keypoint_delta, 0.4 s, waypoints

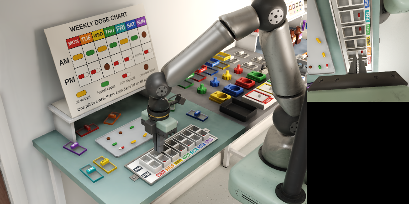R 11 702 903, 0 100 0, 68 0 -73, 4. Base. Camera 1616, 0 51 86, 100 1 0

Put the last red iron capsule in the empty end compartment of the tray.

R394491559496501514505501484 B500500500
